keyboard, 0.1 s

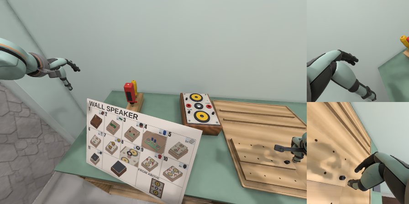R 518 442 168, 26 94 -21, 61 1 79, 13, tips 12 22 105, 13 58 105, 6 37 62. L -329 206 388, -1 94 35, 4 35 -94, 81, tips 13 8 104, 18 -86 105, 3 -87 105. Base. Head 9 29. Camera 524, -2 67 75, 100 3 0

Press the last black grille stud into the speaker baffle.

R> d1 f1 s1
